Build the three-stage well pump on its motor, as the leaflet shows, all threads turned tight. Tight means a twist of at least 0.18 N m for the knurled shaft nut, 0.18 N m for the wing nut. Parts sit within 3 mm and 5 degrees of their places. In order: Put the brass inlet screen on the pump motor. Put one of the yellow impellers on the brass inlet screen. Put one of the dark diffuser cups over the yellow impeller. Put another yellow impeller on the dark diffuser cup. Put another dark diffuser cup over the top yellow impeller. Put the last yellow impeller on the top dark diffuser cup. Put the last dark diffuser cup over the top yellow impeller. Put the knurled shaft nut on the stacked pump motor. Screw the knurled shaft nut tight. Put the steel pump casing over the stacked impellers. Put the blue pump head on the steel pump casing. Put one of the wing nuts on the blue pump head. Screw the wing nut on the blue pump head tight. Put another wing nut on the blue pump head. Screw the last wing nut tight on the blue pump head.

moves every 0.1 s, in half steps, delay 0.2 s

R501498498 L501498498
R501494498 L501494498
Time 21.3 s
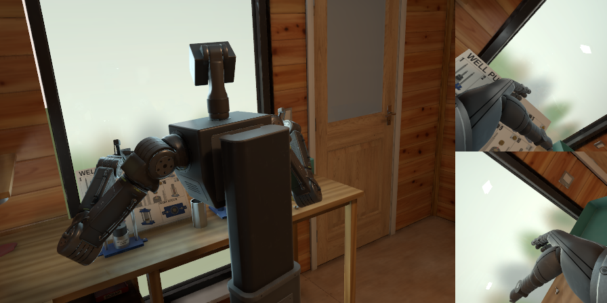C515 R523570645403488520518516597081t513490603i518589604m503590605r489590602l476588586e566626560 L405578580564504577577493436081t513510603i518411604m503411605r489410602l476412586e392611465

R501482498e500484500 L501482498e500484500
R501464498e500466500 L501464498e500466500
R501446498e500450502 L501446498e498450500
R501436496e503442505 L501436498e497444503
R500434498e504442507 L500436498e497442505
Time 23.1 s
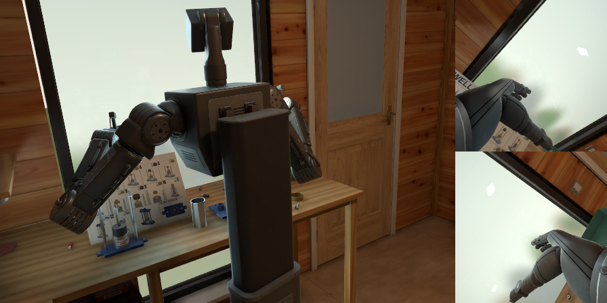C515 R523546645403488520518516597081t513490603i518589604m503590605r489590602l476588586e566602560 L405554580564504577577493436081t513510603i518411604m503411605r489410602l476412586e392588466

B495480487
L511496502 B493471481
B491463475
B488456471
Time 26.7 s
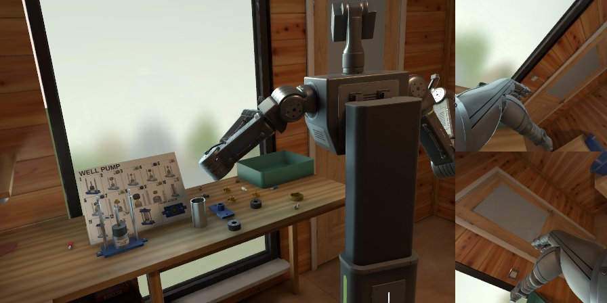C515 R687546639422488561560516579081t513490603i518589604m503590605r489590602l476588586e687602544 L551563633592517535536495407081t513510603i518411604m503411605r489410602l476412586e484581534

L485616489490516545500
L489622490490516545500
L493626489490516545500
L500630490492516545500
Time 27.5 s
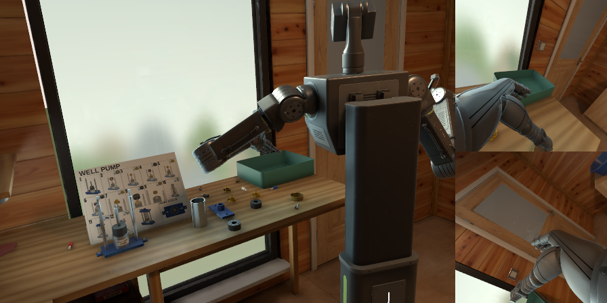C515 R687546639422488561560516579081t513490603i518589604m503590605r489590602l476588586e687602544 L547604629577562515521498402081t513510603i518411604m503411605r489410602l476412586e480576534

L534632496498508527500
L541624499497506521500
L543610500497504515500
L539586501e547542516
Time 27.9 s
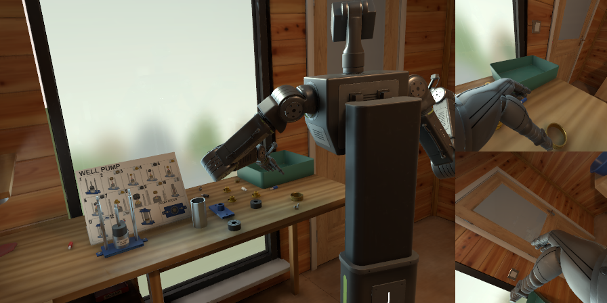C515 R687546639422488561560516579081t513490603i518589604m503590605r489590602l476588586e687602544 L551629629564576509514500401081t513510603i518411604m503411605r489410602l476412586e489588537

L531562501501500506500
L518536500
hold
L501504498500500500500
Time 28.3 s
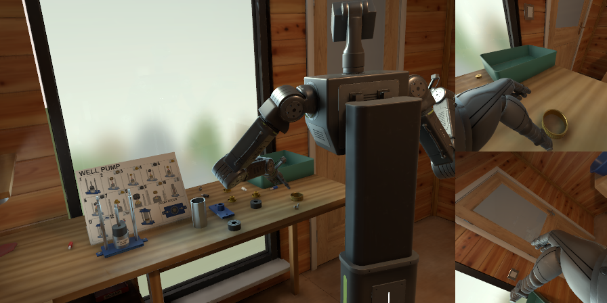C515 R687546639422488561560516579081t513490603i518589604m503590605r489590602l476588586e687602544 L557643629560580508513500401081t513510603i518411604m503411605r489410602l476412586e496594539

L500500498
hold
hold
Lm500501500
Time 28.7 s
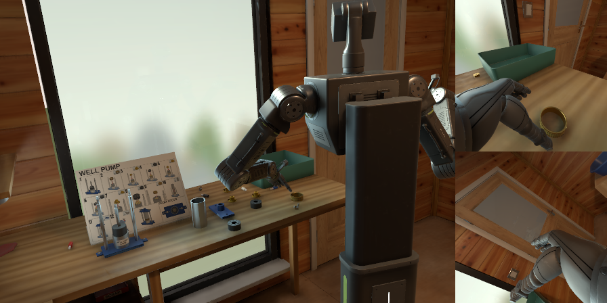C515 R687546639422488561560516579081t513490603i518589604m503590605r489590602l476588586e687602544 L557645629560580508513500401081t513510603i518411604m503411605r489410602l476412586e497594539

Li498500500m500513500r500507501l500501501
Li497500500m500540488r500532497l501517506
Li496500500m501547471r501553476l505544499
Li497500500m502537460r502548460l506553476
Li498500500m502517468r502525458l504537460
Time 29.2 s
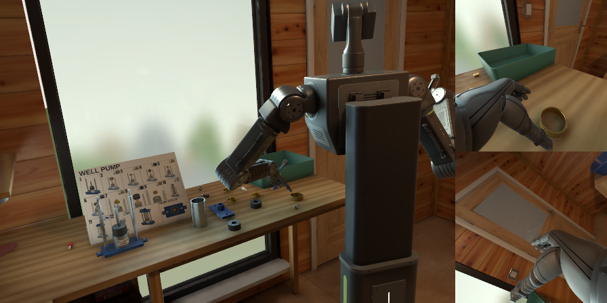C515 R687546639422488561560516579081t513490603i518589604m503590605r489590602l476588586e687602544 L557645629560580508513500401079t513510603i516411604m503426604r489420603l477416588e497594539

Lr501505474
Lr500500492l500500484
Lm500500498r500500496l500500495
L503502495500494500500t500495501i500505501r500500498l501500498
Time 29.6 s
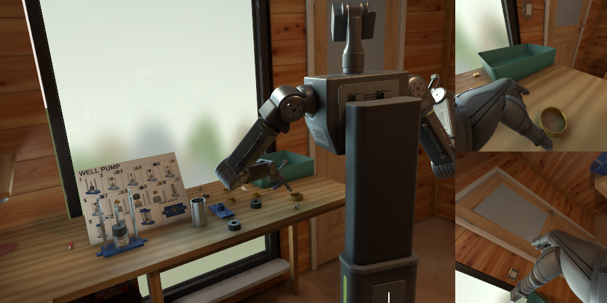C515 R687546639422488561560516579081t513490603i518589604m503590605r489590602l476588586e687602544 L557645629560580508513500401061t513511603i513411604m505463564r492466558l482468553e497594539

L507504488500482500500
L514512482500470500500t500495501
L520522479500460500500t500496501i500504501l500500499
L521530483500462500500t500498500i500502500
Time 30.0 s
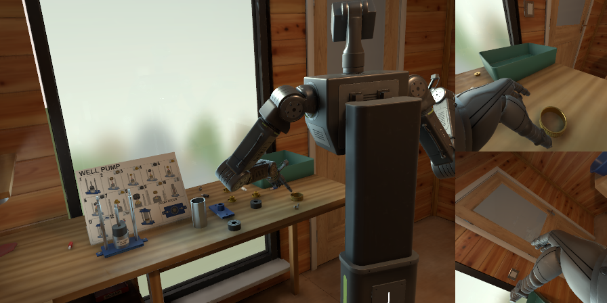C515 R687546639422488561560516579081t513490603i518589604m503590605r489590602l476588586e687602544 L558645628559580510518500402054t513506604i513416605m505463562r492466556l482467551e500597536

L524536490500470500500
L529538499
L530536507
L531532509500496502500
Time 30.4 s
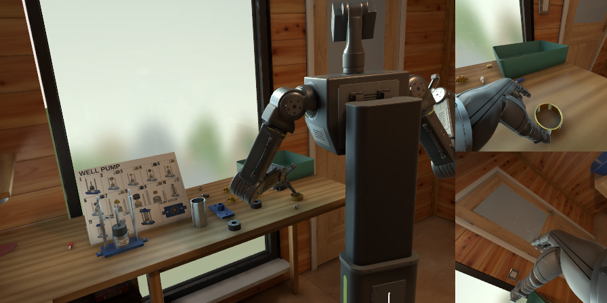C515 R688546638422488561560516579081t513490603i518589604m503590605r489590602l476588586e687602544 L562650627556580521536499407050t513503604i513419605m505463562r492466555l482467550e513606529

L527528508
L520522506
hold
L504506499
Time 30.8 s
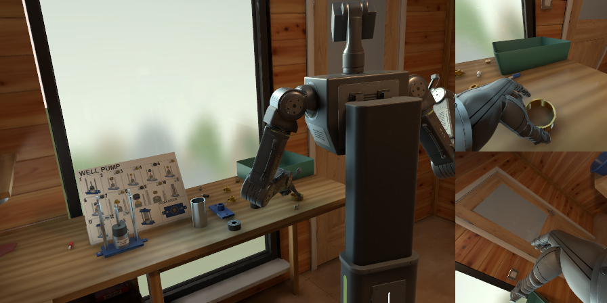C515 R687546639422488561560516579081t513490603i518589604m503590605r489590602l476588586e687602544 L567656628555580523539500408050t513503604i513418605m505463562r492466555l482467550e519608530

hold
hold
hold
hold
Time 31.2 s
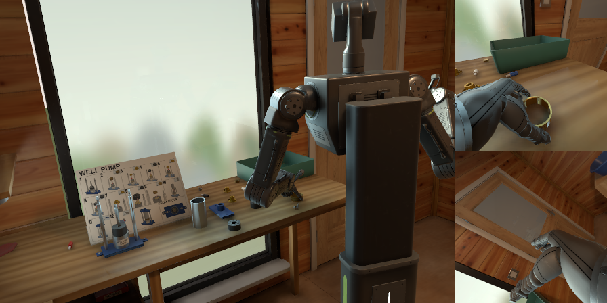C515 R688546639422488561560516579081t513490603i518589604m503590605r489590602l476588586e687602544 L568657629555580523539500408050t513503604i513418605m505463562r492466555l482467550e520608530

hold
L497498497
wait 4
Lt500494500i500507500
Lt500488500i500512500
Lt500495501i500505501
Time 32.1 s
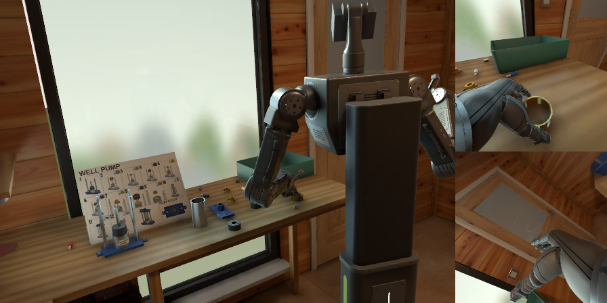C515 R687546639422488561560516579081t513490603i518589604m503590605r489590602l476588586e687602544 L567657629555580523539500408050t513503604i513418605m505463562r492466555l482467550e520608530

Lt500491500i500509500m500500498r500500498l500499499
Lt500499500i500503500m500501500r501500500l500499500
Lt500493500i500508500m500500499r500500499l500500499
Lt500489500i500512500m500500497r500500498l500500498
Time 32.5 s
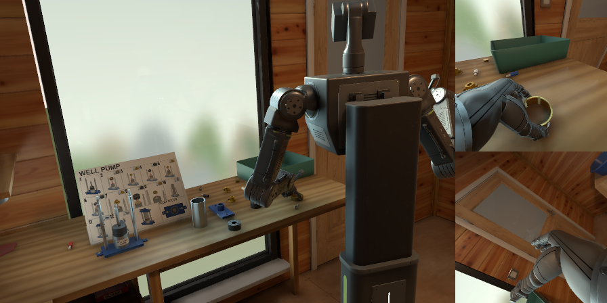C515 R687546639422488561560516579081t513490603i518589604m503590605r489590602l476588586e687602544 L567657629555580523539500408037t513496605i513428605m505463561r492466554l482467549e520608530

Lt500487499i500513499m500500497l501500498
L500496498m500500497r500500498l501499498
L500492498m500500497r500500498l501499498
L492482492500498498500t501487500r500500498
L481474482500492500500m500500497r500500498l500500498
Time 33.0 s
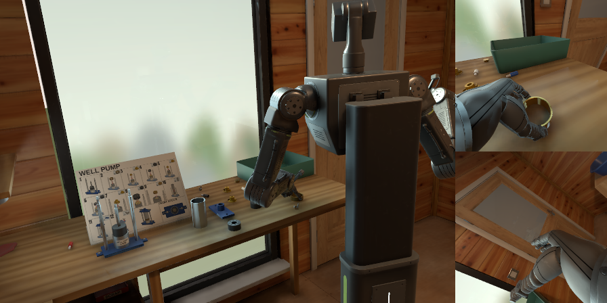C515 R687546639422488561560516579081t513490603i518589604m503590605r489590602l476588586e687602544 L567657629555580523539500408036t512495604i512429605m505464558r492466552l483466547e520608530

L461466464500484500500
L438462445502474500500m500500498r500500498l500500498e486492423
L417462427502466500500
L404464416502460500500
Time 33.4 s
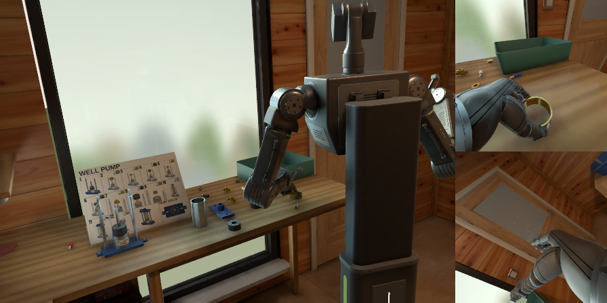C515 R688546639422488561559516579081t513490603i518589604m503590605r489590602l476588586e687602544 L564653626554580526543500410036t513495605i512429605m505463555r492466550l482466545e518608523

L395466410500458500500t500487499m500499498r500499498l500499499
L390468409500456500500
L386468409500454500500e505462390
L385470412500454500500
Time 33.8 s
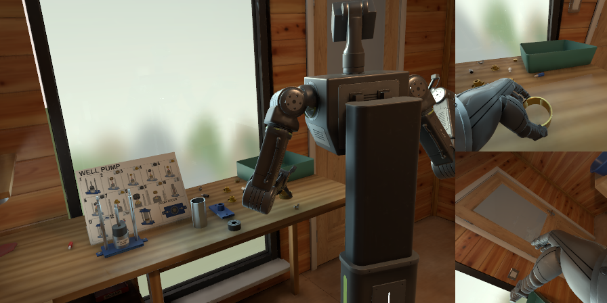C515 R687546638422488561559516579081t513490603i518589604m503590605r489590602l476588586e687602544 L548647613548580537562500421036t513495605i512429605m505463553r492466548l482465544e517604504

L385470414500454502500t500488500i502512500r499499499
L385470414500454502500
L384470416500454502500
L384468416500456500500e518452426
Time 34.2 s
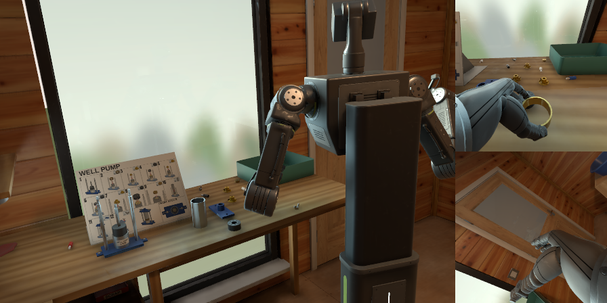C515 R687546638422488561559516579081t513490603i518589604m503590605r489590602l476588586e687602544 L532642601539580547577499437037t512495604i512429605m505462553r492465547l482465543e518599492

L382468419500456500500e516454435
L383468421500456500500e515456443
L381470423500454502500e517460451
L379468423499454502500e515464459
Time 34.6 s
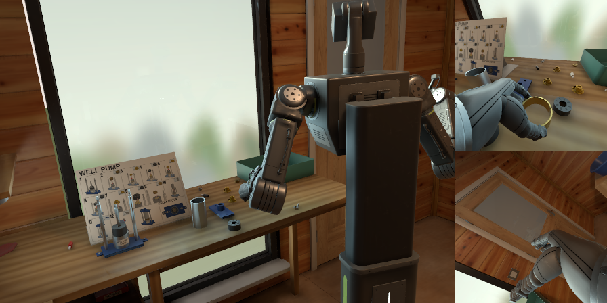C515 R687546638422488561559516579081t513490603i518589604m503590605r489590602l476588586e687602544 L511636586525580555592499460037t512495605i513429606m505462553r491465547l482465543e521589477

L380468425499456502500e513466466
L380468427500456500500e508470471
L379466430500456500500e503476479
L377466430500456500500e496478484
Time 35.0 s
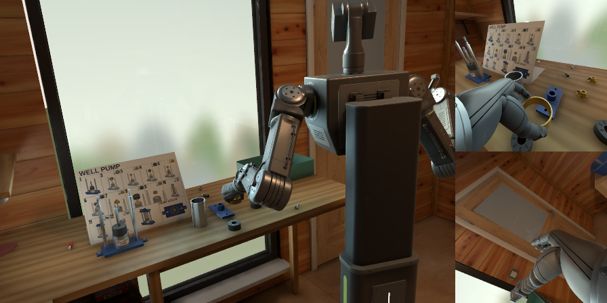C515 R687546638422488561560516579081t513490603i518589604m503590605r489590602l476588586e687602544 L491631574510580559599500483037t512495605i513429606m505462553r491465547l482465543e523583470

L377466430500456502500
L375464433500458502500t502488500r500499500e502500500
L376464435500458502500e502512508
L374464437500458500500e503528520
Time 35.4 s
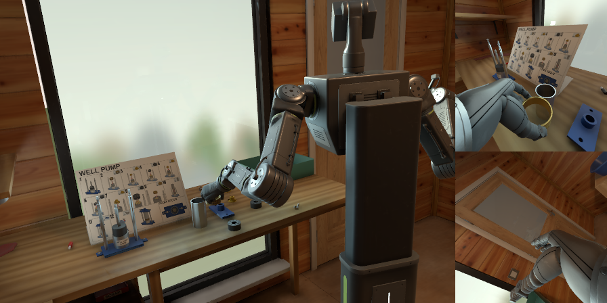C515 R687546638422488561560516579081t513490603i518589604m503590605r489590602l476588586e687602544 L474626565498580560600499504037t512495605i513429606m505462553r491465547l482465543e522580468

L375464439500460500500e489526525
L375464441500460500500e473518527
L374462443498460500500e455506527
L372462446498462500500e445500529
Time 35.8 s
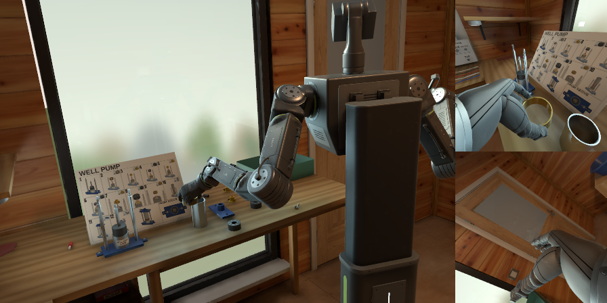C515 R687546638422488561560516579081t513490603i518589604m503590605r489590602l476588586e687602544 L450619553483580558596500529037t513495605i513429606m505462553r491464547l482465543e520583471

L371462448500464500500e437494531
L369462450500466500500e432490534
L368462453500468502500e429486537
L367462457500470502500e424480542
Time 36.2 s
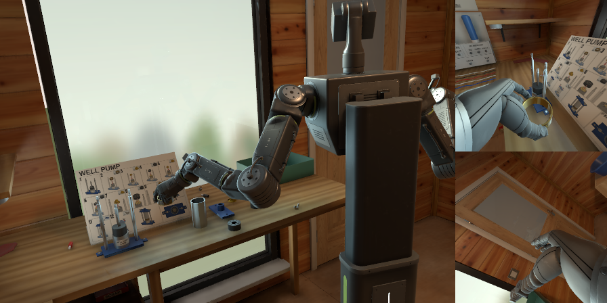C515 R687546638422488561559516579081t513490603i518589604m503590605r489590602l476588586e687602544 L430613544472580553588499547037t513495605i513429606m505462553r491464547l482465543e511582475

L368466463500476502500e425476546
L374470472500482500500e425470548
L391480482e435472546
L416490493e448478541
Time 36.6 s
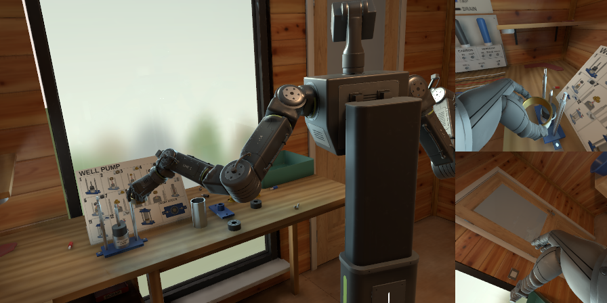C515 R687546638422488561560515579081t513490603i518589604m503590605r489590602l476588586e687602544 L408608538464580549580500560037t513495605i513429606m505462553r491464547l482465543e499578482

L447498500e466486531
L472500502e482494519
L490500500e492498508
Le497500503
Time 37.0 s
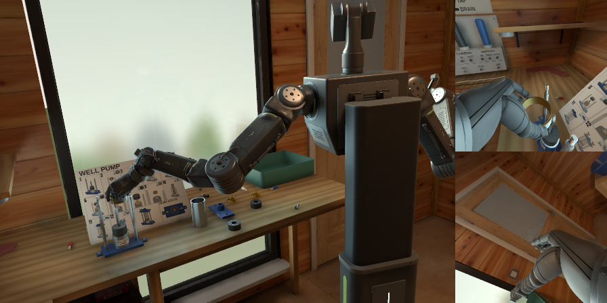C515 R687546638422488561560516579081t513490603i518589604m503590605r489590602l476588586e687602544 L395606536463580547578499562037t513495605i513429606m505462553r491464547l482465543e492575487

hold
hold
hold
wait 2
L504500501
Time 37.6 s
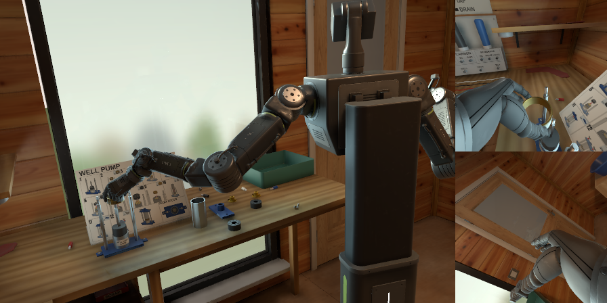C515 R687546638422488561560516579081t513490603i518589604m503590605r489590602l476588586e687602544 L394606537463580547578500563037t513495605i513429606m505462553r491464547l482465543e491575488

hold
hold
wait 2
L493502514
L484506530
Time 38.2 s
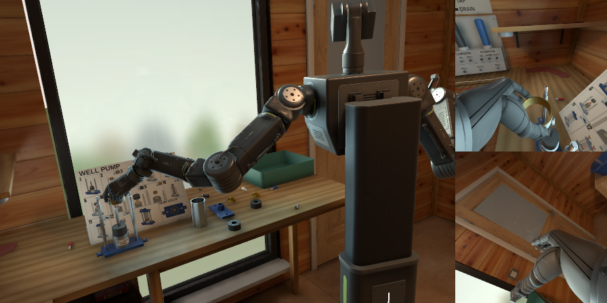C515 R687546638422488561560516579081t513490603i518589604m503590605r489590602l476588586e687602544 L394607537463580547578500563037t513495605i513429606m505462553r491464547l482465543e492575488

L477516544
L476526547
L483542535
L490558521e492510529
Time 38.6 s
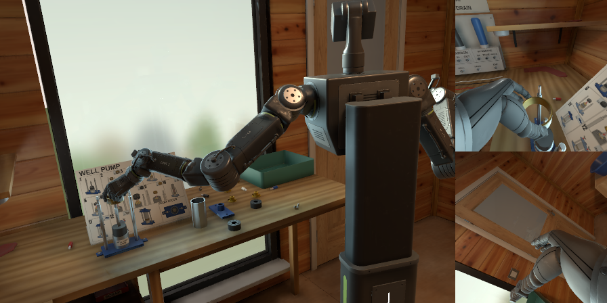C515 R687546638422488561560516579081t513490603i518589604m503590605r489590602l476588586e687602544 L391609542463580547578499563037t513495605i513429606m505462553r491464547l482465543e488575493

L498572509e500518525
L502580501e504522524
L502584500e506526525
L504582499e506526527
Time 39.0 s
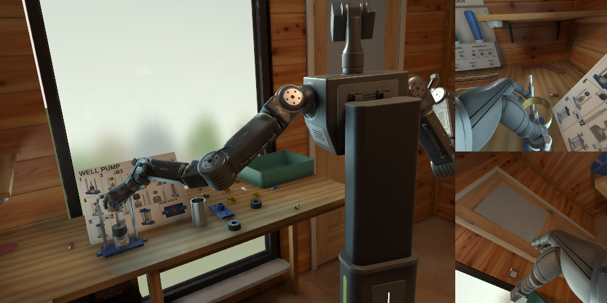C515 R687546638422488561560516579081t513490603i518589604m503590605r489590602l476588586e687602544 L389618545463580547578500563037t513495605i513429606m505462553r491464547l482465543e487577497

L502568500
L502550500
L502536500
L504526499
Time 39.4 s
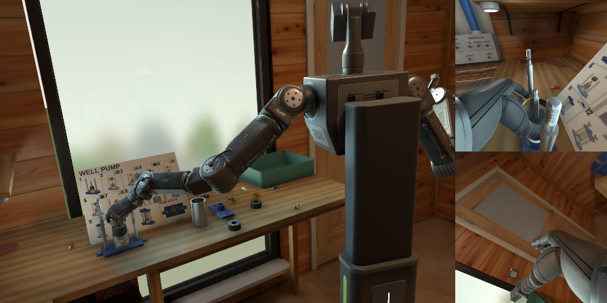C515 R687546638422488561560516579081t513490603i518589604m503590605r489590602l476588586e687602544 L389631545463580547578500563037t513495605i513429606m505462553r491464547l482465543e488581501

L504516499
hold
hold
hold
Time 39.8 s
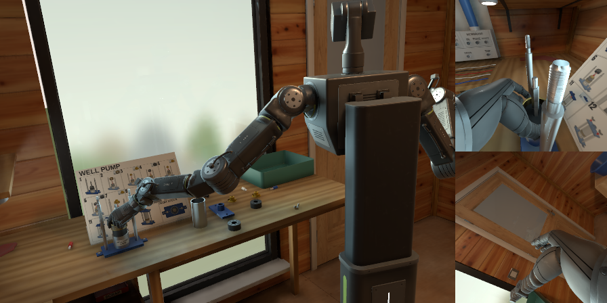C515 R687546638422488561560516579081t513490603i518589604m503590605r489590602l476588586e687602544 L390636545463580547578500563037t513495605i513429606m505462553r491464547l482465543e489583504

hold
hold
hold
L500496498
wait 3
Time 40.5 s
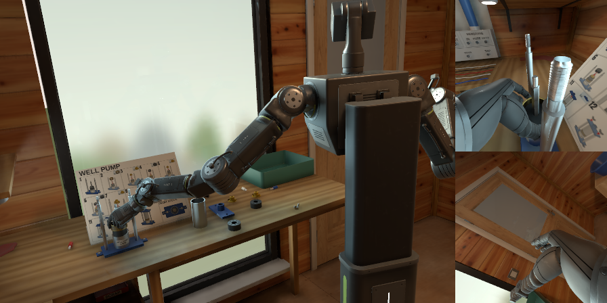C515 R687546638422488561560516579081t513490603i518589604m503590605r489590602l476588586e687602544 L389636545463580547578500563037t513495605i513429606m505462553r491464547l482465543e489583504

L502510500
L502520500
L502526500
L502524500
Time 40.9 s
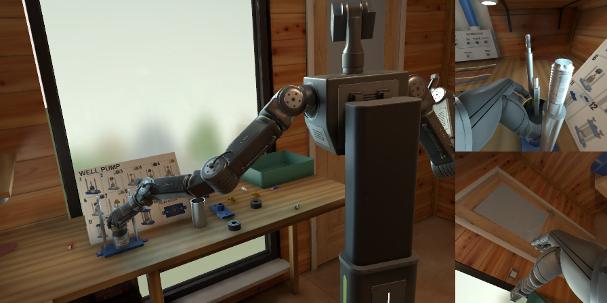C515 R687546638422488561560516579081t513490603i518589604m503590605r489590602l476588586e687602544 L389636545463580547578500563037t513495605i513429606m505462553r491464547l482465543e489583505

L502522500
L502518500
L502512500
hold
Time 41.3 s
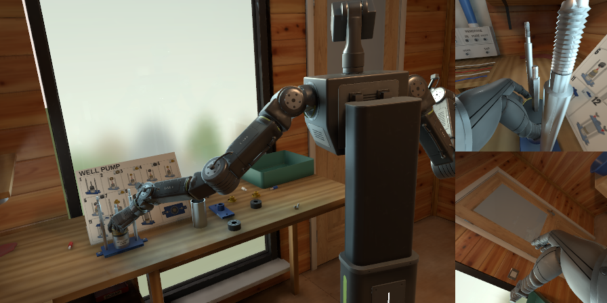C515 R687546638422488561560516579081t513490603i518589604m503590605r489590602l476588586e687602544 L389641545463580547578500562037t513495605i513429606m505462553r491464547l482465543e489584507

hold
hold
Lt500494500i500506500
Lt499500500i499500500
Lt500501500i500499500
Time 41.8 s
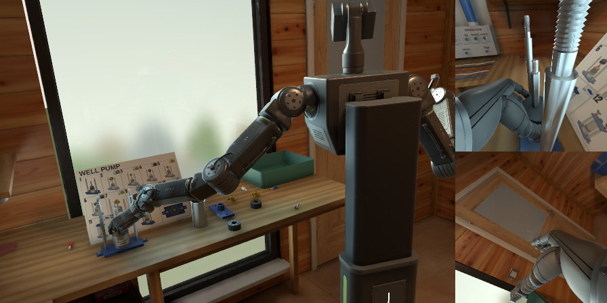C515 R687546638422488561560516579081t513490603i518589604m503590605r489590602l476588586e687602544 L389642545463580547578500563039t513496605i513427606m505462552r491464547l482465543e489585508

Lt500502500i500498500
Lt500502500i500498500
Lt500503500i500498500
Lt500502500
Lt500501500
L506492492t500499500
L516482480t500499500
L529470465t500496500i500504500m500501510r500502508l500502507
L540458452t500491500i500509500e528488417
